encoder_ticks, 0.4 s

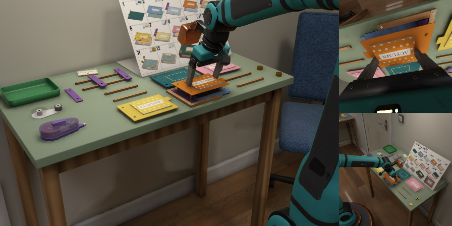R joints 26 -12 125 5 49 -14, 529 -210 849, 31 -8 -95, 25 97 0, 99. Camera -173 749 1340, 59 -67 -46, -75 -66 0
2340,1907,3470,2102,2603,1894,99

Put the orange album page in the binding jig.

2341,1909,3473,2102,2598,1892,88
